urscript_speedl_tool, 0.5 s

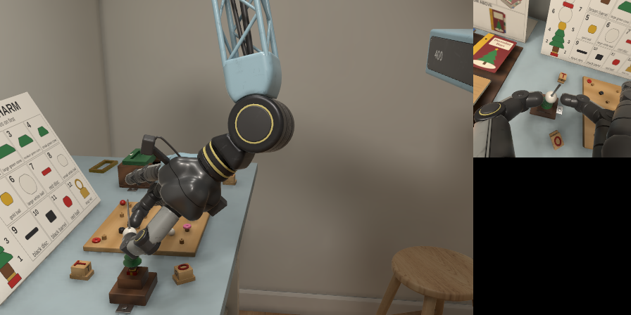R -170 352 685, -75 66 7, -5 -16 99, 28, tips 0 -27 158, 30 124 158, 0 24 160, -30 123 158. Base. Camera 1261, 0 31 95, 100 0 0

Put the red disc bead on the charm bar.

speedl(in_tool([0.020, 0.004, -0.018, 0.00, 0.00, 0.00]), a=5)
rq_move(207)
set_thumb([0.000, 0.000, 0.000])
set_index([0.000, 0.002, -0.002])
set_middle([0.000, 0.000, 0.000])
set_ring([0.000, 0.000, 0.000])
set_base([0.000, 0.000, 0.000])
